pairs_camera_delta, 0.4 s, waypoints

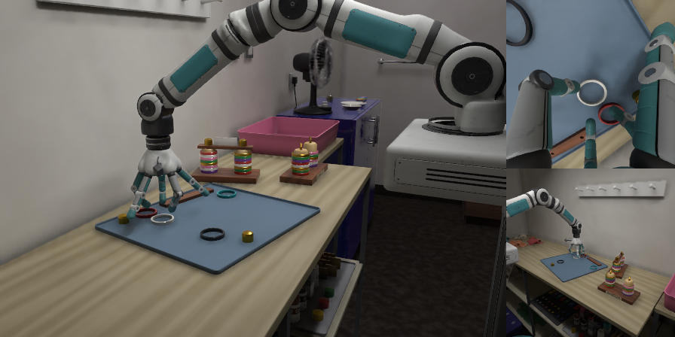R -230 93 1149, 1 97 26, -72 -17 68, 62, tips 0 -39 141, 112 -36 130, 23 32 141, -23 32 141, -113 -37 129. Base. Camera 443, 0 -96 -27

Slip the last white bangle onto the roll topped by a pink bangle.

position x=+1 y=+36 z=+12 rotation rx=+0.0 ry=-0.1 rz=+0.3 grip=-1 thumb thumb_x=+0 thumb_y=+1 thumb_z=-1 index index_x=+2 index_y=-1 index_z=-2 middle middle_x=+0 middle_y=+0 middle_z=+0 ring ring_x=+0 ring_y=+0 ring_z=+0 little little_x=+1 little_y=+0 little_z=+1 | base forward=+0 left=+0 turn_left=+0.0
